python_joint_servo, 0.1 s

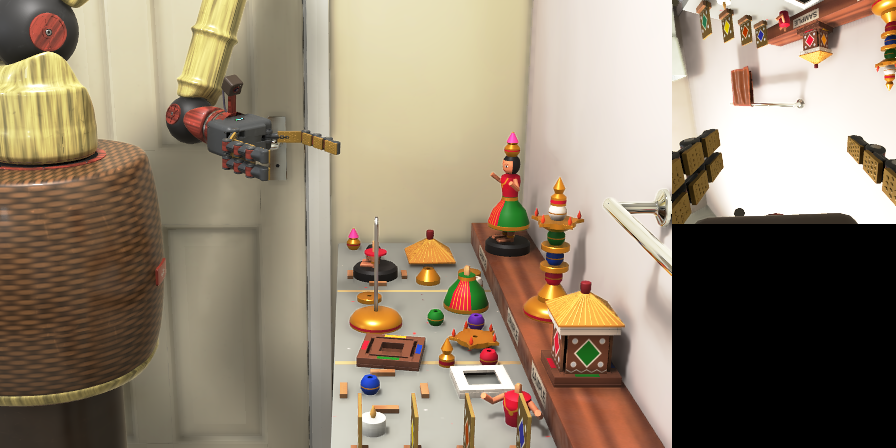R joints -38 39 23 139 -100 88 22, 432 -29 301, 73 -68 -9, 69 73 2, 132. Torso joints 255. Camera 517 -1379 591, -3 96 -28, 100 3 -1
arm.servo_j([-0.671, 0.686, 0.393, 2.422, -1.739, 1.542, 0.385])
arm.gripper.move(0.132)
torso.move(0.255)

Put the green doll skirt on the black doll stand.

arm.servo_j([-0.656, 0.631, 0.322, 2.415, -1.703, 1.408, 0.258])
arm.gripper.move(0.092)
